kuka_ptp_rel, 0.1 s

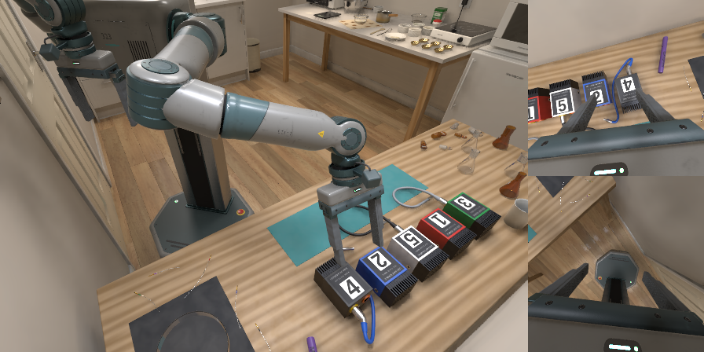R joints 147 -2 -119 123 -41 46 -93, 357 62 307, 0 0 -100, 0 -100 0, 128. L joints 95 8 105 101 114 65 101, 503 724 133, 32 29 -90, 63 -77 -3, 92. Torso joints 720. Camera 889 624 672, -72 -20 -67, -24 97 -4

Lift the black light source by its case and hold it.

L: PTP_REL {A1 -0.42, A2 -0.63, A3 0.56, A4 -0.73, A5 0.73, A6 -1.41, A7 1.88}
